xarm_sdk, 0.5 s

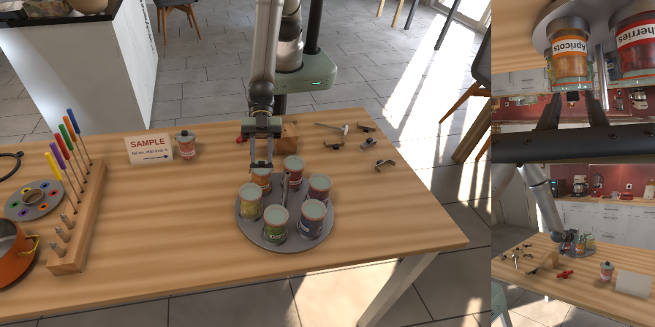R 609 -206 119, 89 -16 -42, 17 99 0, 34. Base. Camera 1168 -326 667, -71 10 -70, 15 99 -2
arm.set_servo_cartesian([608.6, -205.7, 119.4, -180.0, 65.1, 170.2])
arm.set_gripper_position(261)
base.move(0.0, 0.0, 0.0)

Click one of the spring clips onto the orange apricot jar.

arm.set_servo_cartesian([606.4, -200.0, 141.6, -179.9, 61.7, 170.2])
base.move(0.0, -0.2, 0.0)
